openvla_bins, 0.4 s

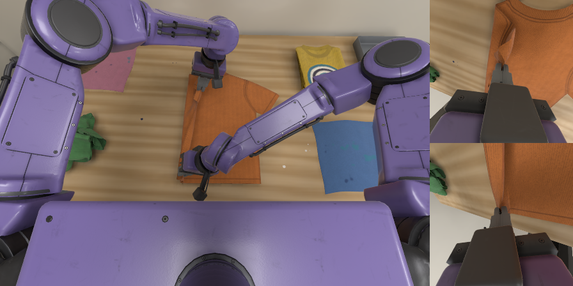R -95 85 615, -57 30 77, 82 22 52, 3. L -46 -194 694, -29 36 89, 96 12 26, 3. Base. Head 0 68. Camera 652, 0 -37 -93

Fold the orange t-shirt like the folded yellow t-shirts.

133 130 134 128 103 140 10 151 136 146 127 119 132 10 128 128 128 128 128
